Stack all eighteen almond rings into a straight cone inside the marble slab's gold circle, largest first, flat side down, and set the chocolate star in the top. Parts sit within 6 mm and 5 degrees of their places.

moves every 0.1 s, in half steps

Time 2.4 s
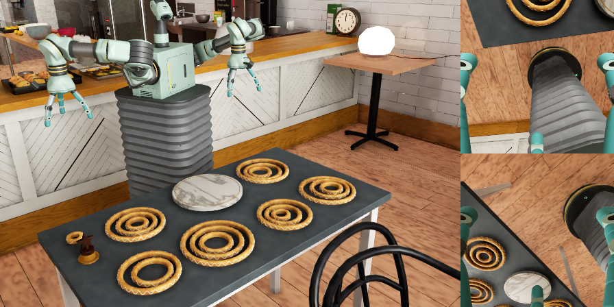C523 R352611607500600500549500587142t500418647i571541647m429541647e421559612 L507610678500600500451500413142t500582647i571459647m429459647e525559746

R498498504 L498498504
R498502504 L498502504
R498514504e504522500 L498516504e498520496
R500532502e504540500 L500534504e498538496
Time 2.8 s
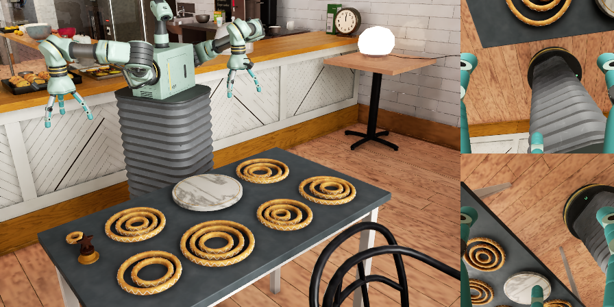C523 R352613607500600500549500587142t500418647i571541647m429541647e421560611 L507611678500600500451500413142t500582647i571459647m429459647e525560746

R500550502e504556500 L500552504e500554496
R500558502e504562498 L500558502e502560496
R498554502e504558498 L498554502e500556496
R498550504e504556498 L498550502e500554496
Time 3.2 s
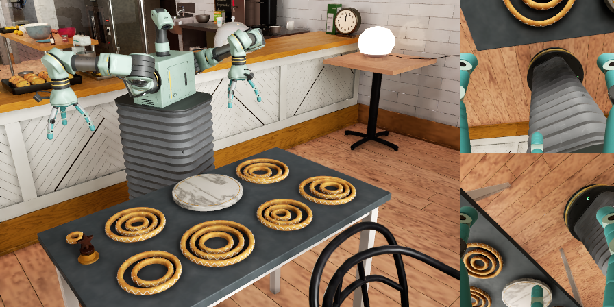C523 R352623607500600500549500587142t500418647i571541647m429541647e421570611 L507622678500600500451500413142t500582647i571459647m429459647e525570745

R498544504e504550500 L498544504e498548496
R498538504e504546502 L498540504e498546496
R500528504e502538504 L498528504e494538496
hold
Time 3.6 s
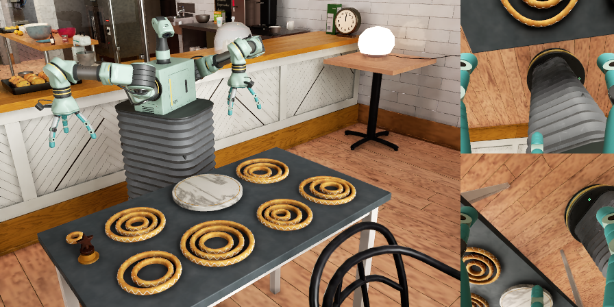C523 R352631607500600500549500587142t500418647i571541647m429541647e421578611 L507629678500600500451500413142t500582647i571459647m429459647e525578746

hold
R498496502
hold
hold
hold
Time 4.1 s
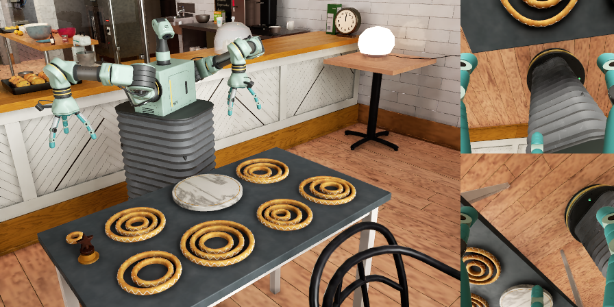C523 R352631607500600500549500587142t500418647i571541647m429541647e421579612 L507629678500600500451500413142t500582647i571459647m429459647e525579746

Re504496504
Re505468516
Re504440530
Re501422542
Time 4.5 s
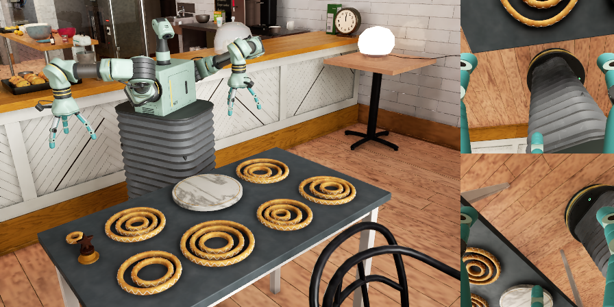C523 R352631607500600500549500587142t500418647i571541647m429541647e421574614 L507629678500600500451500413142t500582647i571459647m429459647e525579746

Re493418549
Re486418551
Re480420554
Re472422556
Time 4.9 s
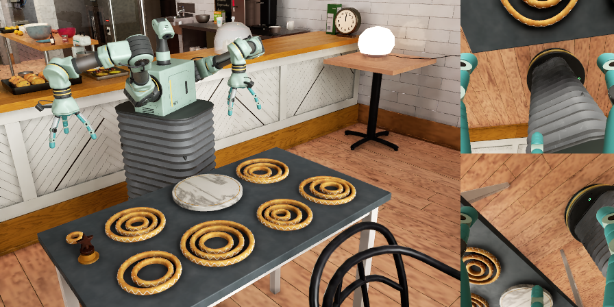C523 R352631607500600500549500587142t500418647i571541647m429541647e418558624 L507629678500600500451500413142t500582647i571459647m429459647e525579746

Re464426559
Re458430559
Re452436558
Re446444558
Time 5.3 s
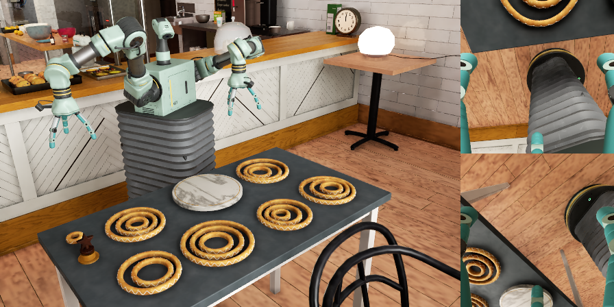C523 R352631607500600500549500587142t500418647i571541647m429541647e410545635 L507629678500600500451500413142t500582647i571459647m429459647e525579745

Re440450556
Re436456555
Re434462553
Rt500502500i498499500m502499500e433470549 Lt500497500i498501500m502501500
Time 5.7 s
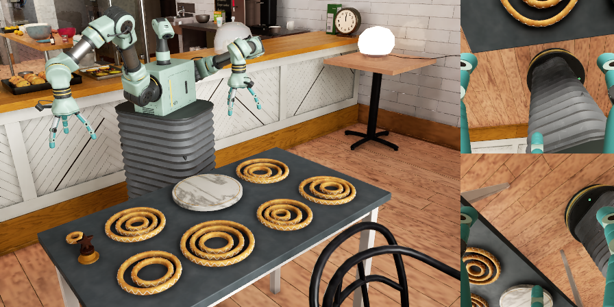C523 R352631607500600500549500587142t500418647i571541647m429541647e399536645 L507629678500600500451500413142t500582647i571459647m429459647e525579745

R508500505498498500500t500511500i491495500m509495500e459482537 L501504512498498500500t500489500i490506500m510506500
R521502507498496500500t500512500i490494500m510494500e491490521 L504508524498494500500t500488500i490506500m510506500
R547508513498492502500t500510499i491495499m509495499e525492514 L509516547498488500500t500490500i491505500m509505500
R573512517500490502500t500507499i491495499m509495499 L515524571498484500500t500493500i491505500m509505500
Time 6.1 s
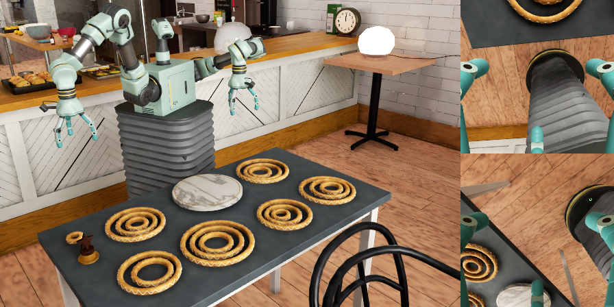C523 R358632608500600499546501589120t500432646i559534647m441534647e395533651 L508631683500600499455499411121t500568647i559466647m441466647e527581749

R598518523498488500500t500505500i490494500m510494500 L519534597498482502500t500495500i490506500m510506500
R614522526498488500500t500505500i489494500m511494500 L522542613498480502500t500495500i491505500m509505500
R622524529498488500500t500506500i489494500m511494500 L523546621498480502500t500494500i490505500m509505500
R624526529498488500500t500508500i490494500m510494500 L521546621498480500500t500493500i490506500m510506500
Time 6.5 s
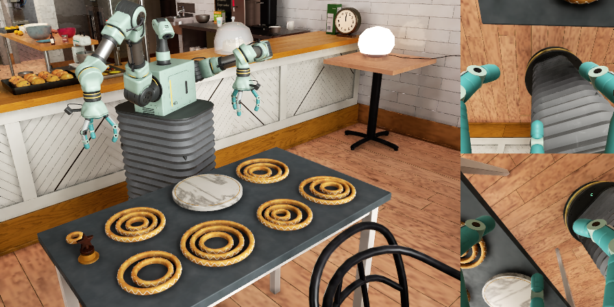C523 R379636612499600498539502592095t500439646i546527646m454527646e408531655 L512639702499600498467497406097t500561647i547473647m452473647e536587767

R624526527498486500500t500508500i490494500m510494500 L521546621498482500500t500492500i490506500m510506500
R622526527498486500500t500509500i490494500m510494500 L521544621498482500500t500492500i490506500m510506500
R622524527498486498500t500509500i490494500m510494500 L523544621498480500500t500492500i490506500m510506500
R622524527498488498500t500509500i490494500m510494500 L523546621498480502500t500492500i489506500m511506500
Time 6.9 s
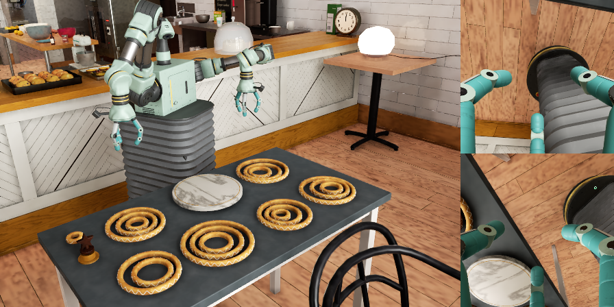C523 R401641616499600497531503595069t500451646i534520647m466520647e423532661 L517648724500600496478496402072t500550647i535480647m465480647e541594789

R624524527498488498500t500512500i490494500m510494500e575514535 L523546621498480502500t500490500i489506500m511506500
R624524527498488500500t500512500i490494500m510494500e577520535 L521546621498482500500t500488500i489507500m511506500
R624524527498486500500t500512500i490494500m510494500e577522539 L521546621498482500500t500488500i489506500m511506500
R622526529498486498500t500512500i495497500m505497500e577528541 L521546621498480500500t500487500i495503500m505503500
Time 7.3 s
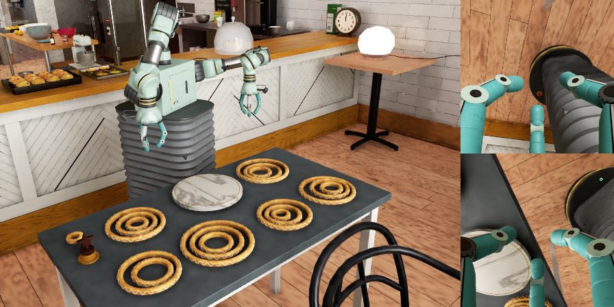C523 R424646620498600496523505597041t500466647i522513647m478513647e437535668 L521657745500600494490494401042t500536647i522487647m478487647e538602814

R623526531500486498500t500512500i496498500m504498500e575532545 L523546621498480500500t500487499i496503499m505503499
R621526533500488498500t500506500i498499499m502499499 L521544619498480500500t500492499i497502499
R621526535498488498500t500509497i485491494m515491494 L521544619498482500500t500491496i485509493m515509493
R619526539498488498500t500504500i499499500m501499500 L520544617498482500500t500496500i499500500m501501500
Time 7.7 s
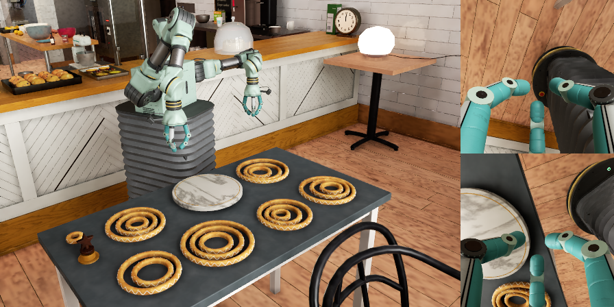C523 R447651626498600495515506599020t500477645i514508644m486508644e451541677 L526665767500600492502492400020t500523645i513493644m487492644e527609839

R615526542498486498500t500510497i490494495m510494495e560536554 L522546617498480498500
R583518532t500500502i506504503m494504503e537524535 L520542613498480498500t500500502
R541508515 L514530581500486498500t500499501
Rt500496502i507504503 L503514542
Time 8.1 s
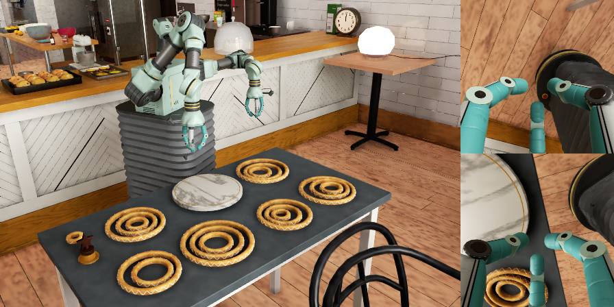C523 R461654632499600494510506599025t500479647i517510646m483510646e459546684 L530673785501600491513490401027t500522647i519489646m482490646e511613857

hold
L498496498500500500500
hold
hold
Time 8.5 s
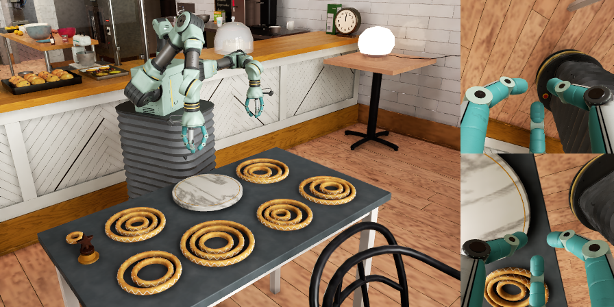C523 R461654631499600494511506599028t500478647i519511647m481511647e458546684 L530673786501600491513491401027t500522647i519489646m481489646e509614859

hold
hold
hold
R494498498 L496494496
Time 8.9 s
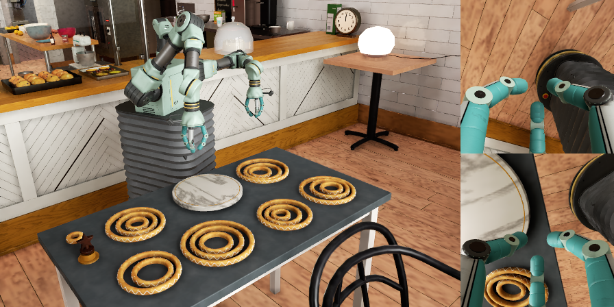C523 R461654631499600494510506599028t500478647i519511647m481511647e458546684 L530673786501600491513491401027t500522647i519489646m481489646e509614859

hold
hold
hold
R489496493
R479494481502500500500
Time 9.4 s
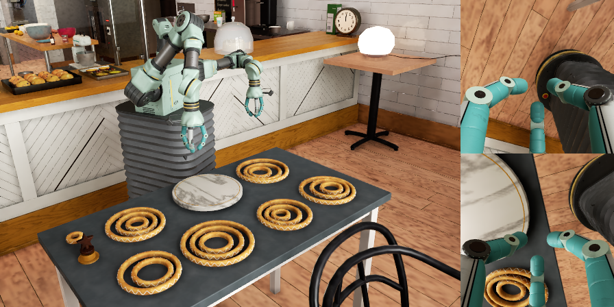C523 R460654631499600494510506599028t500478647i519511647m481511647e458545684 L530673785501600491513490401027t500522647i519489646m481489646e509614858

R461492463
R444490446504500500500 L498496498
R429486431504500500500
R418484420504500500500
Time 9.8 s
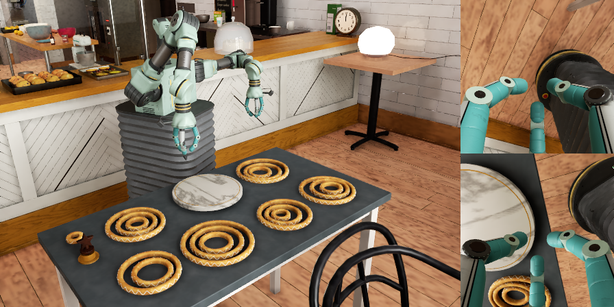C523 R451653622499600496510504599028t500478647i519511647m481511647e453543674 L530673785501600491513490401027t500522647i519489646m481489646e510614858

R414484416504500500500
R414484418504500500500
R425486429504500500500e449498428
R438488442
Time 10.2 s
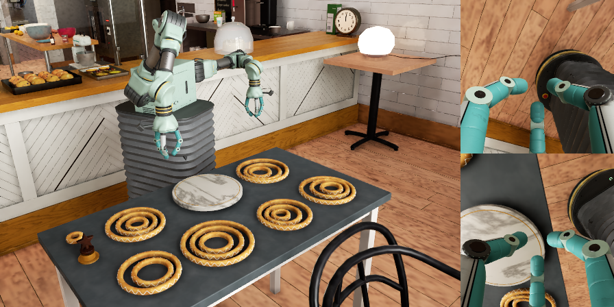C523 R436650608500600499510501599028t500478647i519511647m481511647e443542659 L530672785501600491513490401027t500522647i519489646m481489646e509614858

R457492459502500500500
R470494474
R485496487
hold
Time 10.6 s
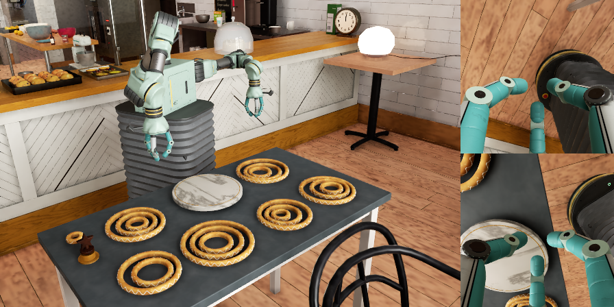C523 R430649602500600500510500599028t500478647i519511647m481511647e438542653 L530673785501600491513491401027t500522647i519489646m481489646e509614858

hold
hold
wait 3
R500500500
hold
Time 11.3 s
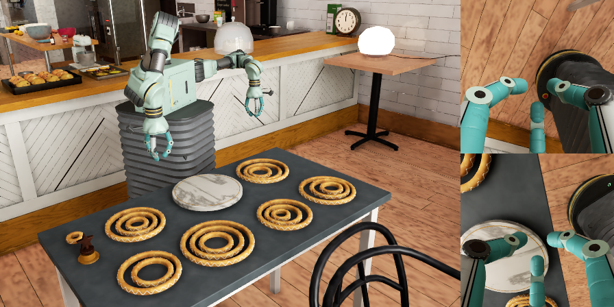C523 R431649602500600500510500599028t500478647i519511647m481511647e438542653 L530673785501600491513491401027t500522647i519489646m481489646e509614858

hold
R498498500
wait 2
R492498501502502502500
R480502503504508506500
R464504505507518514500
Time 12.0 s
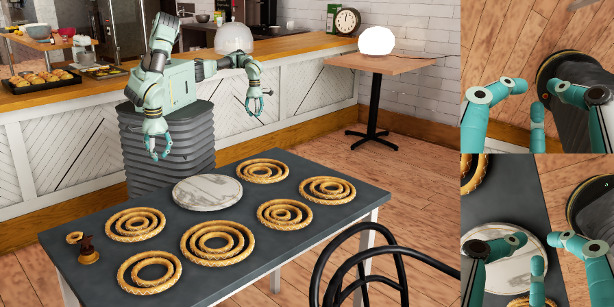C523 R429649603498600502513499599028t500478647i519511647m481511647e439543653 L530673785501600491513491401027t500522647i519489646m481489646e509614858

R447506510507530520500
R429504513508542529500
R413498520509552537500
R404488525509562545500
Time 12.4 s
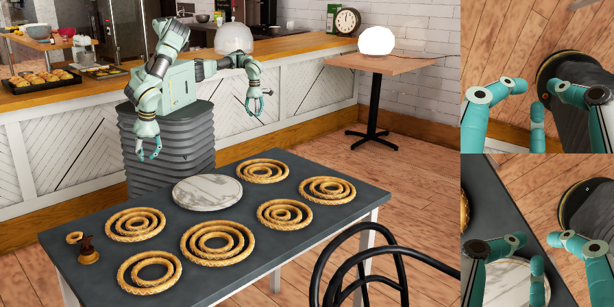C523 R415650606480598510540498592028t500478647i519511647m481511647e448549652 L530673785501600491513491401027t500522647i519489646m481489646e509614858

R400474531506570552500
R404460537498576558500
R415448540491582563500
R429436545485584567500
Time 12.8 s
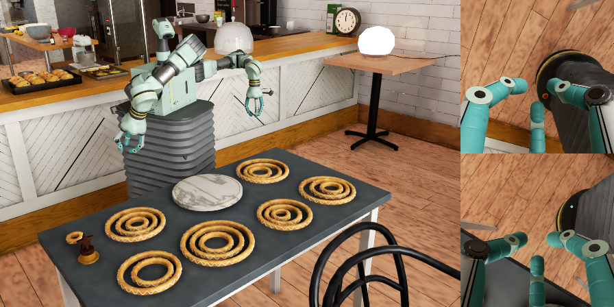C523 R398642613455586525575521562028t500478647i519511647m481511647e461563651 L530673785501600491513491401027t500522647i519489646m481489646e509614858

R447426546477584572500e579618504
R467422546469582572500e575628511
R489424545461578573500e567632515
R507432544457570571500e556626520
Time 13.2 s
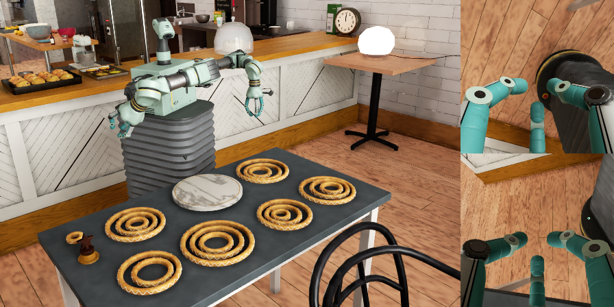C523 R393628622436567538576564513028t500478647i519511647m481511647e475584652 L530673785501600491513491401027t500522647i519489646m481489646e509614858

R523440540453562568500e546622525
R531450538452554562500e536610527
R537462533452546556500e526600526
R538472529455538547500e520588527
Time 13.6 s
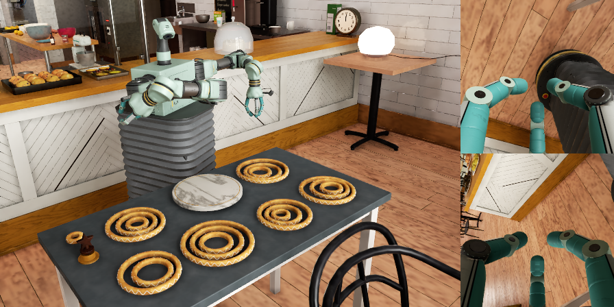C523 R399619629426553543543585469028t500478647i519511647m481511647e482604657 L530673785501600491513491401027t500522647i519489646m481489646e509614858

R534480526461530539500e514578521
R528488520468524530500
R519492513478516522500
R511496507487510513500
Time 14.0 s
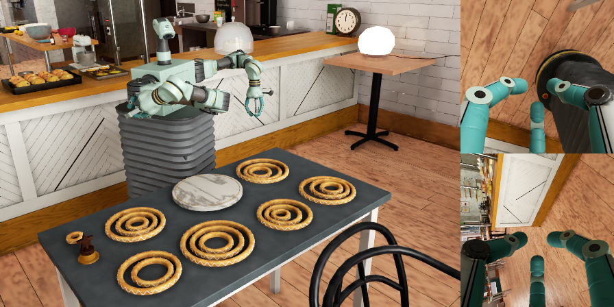C523 R404617632423547543521583448028t500478647i519511647m481511647e484616660 L530673785501600491513490401027t500522647i519489646m481489646e509614858

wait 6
R496500498
hold
hold
R496498498
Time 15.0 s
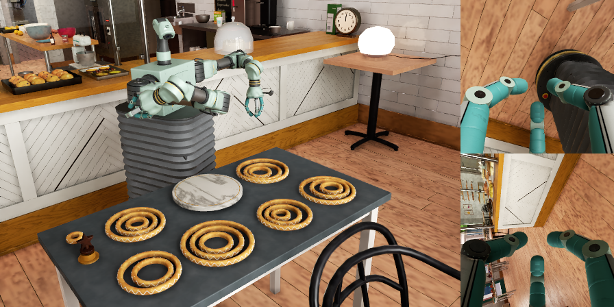C523 R405617633423546544520583447028t500478647i519511647m481511647e484618661 L530673785501600491513491401027t500522647i519489646m481489646e509614858

hold
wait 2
R498500496498498498500
R497502492498498496500
R497504486496496494500e498502494
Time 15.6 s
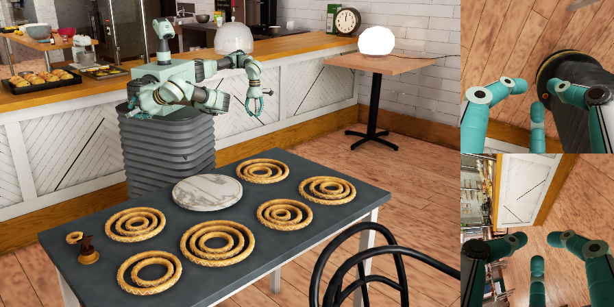C523 R405617632423548543521582446028t500478647i519511647m481511647e484617660 L530673785501600491513491401027t500522647i519489646m481489646e509614858

R496508478495496490500e495506486
R496510470493494486500e493506480
R497510464491490485500e490498479
R499510458489488483500e490500479
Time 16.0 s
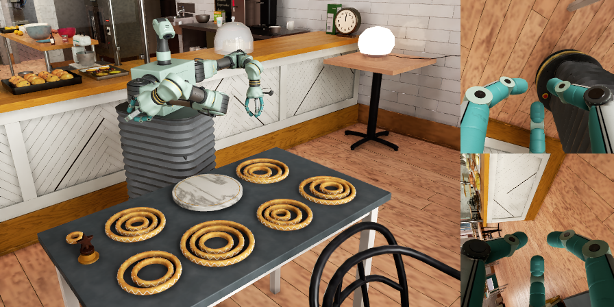C523 R405619626425556537530577444028t500478647i519511647m481511647e482618657 L530672785501600491513491401027t500522647i519489646m481489646e509614858

R500510450487486481500e488498473
R500512442484482479500e486502469
R499506432482480477500e483496465
R498500422482476477500e479496459
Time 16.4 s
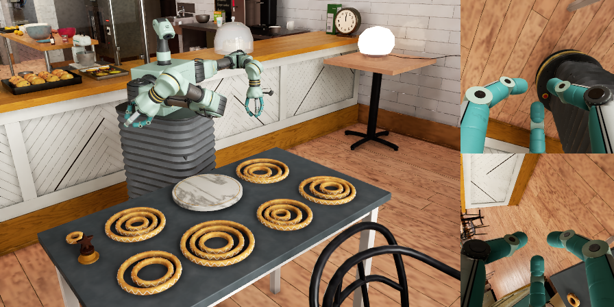C523 R405621615430568522546566441028t500478647i519511647m481511647e480617652 L530672785501600491513490401027t500522647i519489646m481489646e509614858

R492494414482472477500e470502446
R478486417487472483500e463508438
R457476437493480492500e455514431
R434466469506494504500e446516426
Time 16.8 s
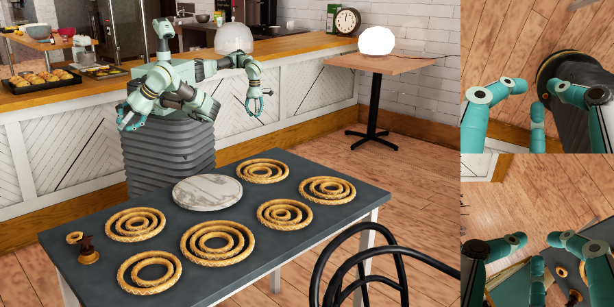C523 R401619601434575508559558444028t500478647i519511647m481511647e473618641 L530673785501600491513491401027t500522647i519489646m481489646e509614859

R412458508517508513500e441524426
R401452541526524520500e430530423
R401444569532536524500e422532423
R408438587538544523500e412534424
